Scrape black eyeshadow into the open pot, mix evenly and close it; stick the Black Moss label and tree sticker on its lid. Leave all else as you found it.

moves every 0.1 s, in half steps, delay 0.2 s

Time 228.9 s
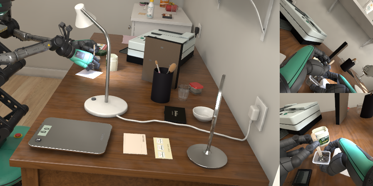C524 R450625613523571567595498470032t515521624i524567625m507568625r490543556l478542551e360596523 L452604617552508415415515450000t515458624i523445625m507447625r489457556l478458551e328603676

L500502493487500502500
L499502495489500503500
L499500495492500502500
L498500496492500502500
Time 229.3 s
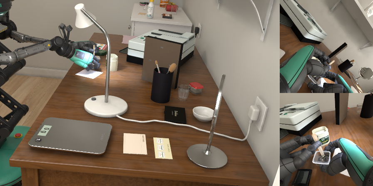C524 R450625613523571567595498470032t515521624i524567625m507568625r490543556l478542551e360596523 L452604616552501414415511449000t515458624i523445625m507447625r489457556l478458551e326604670

L499502497492502502500
L499500497494502503500
L498500496494500506500
L498500496494500506500
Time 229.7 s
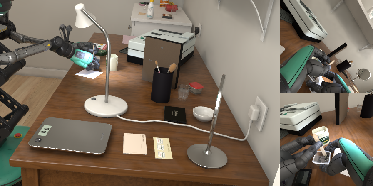C524 R450625613523571567595498470032t515521624i524567625m507568625r490543556l478542551e360596523 L452604615551497414414506449000t515458624i523445625m507447625r489457556l478458551e326604668

L497498498494500506500
L497498501498500508500
L496496500501502510500
L496494502503502511500
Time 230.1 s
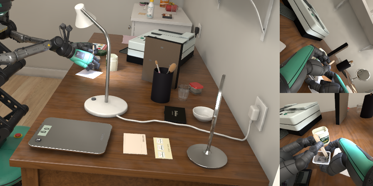C524 R450625613523571567595498470032t515521624i524567625m507568625r490543556l478542551e360596523 L451604614551495414414499449000t515458624i523445625m507447625r489457556l478458551e326604671

L495498501505500512500
L495498501506500510500
L495498501504502509500
L496498502504502509500
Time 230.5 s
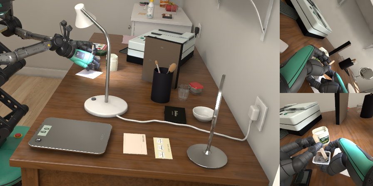C524 R450625613523571567595498470032t515521624i524567625m507568625r490543556l478542551e360596523 L450604615551501414414494449000t515458624i523445625m507447625r489457556l478458551e329602682

L497496501505500507500
L499498502507500504500
L500498504506502501500
L500498504507502500500
